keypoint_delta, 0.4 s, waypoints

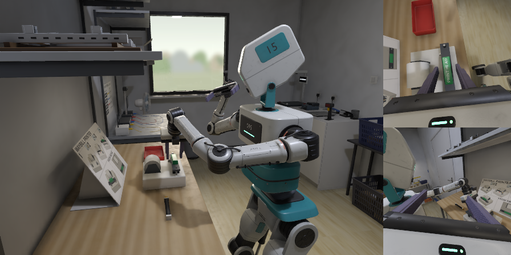R 141 174 1256, -36 12 -93, -87 31 37, 128. L -91 456 1146, -8 89 45, 99 0 17, 55. Base. Camera 580, 0 26 97, 100 1 0

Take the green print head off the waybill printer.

R500500500 L500512500461499493540499507 B500500500
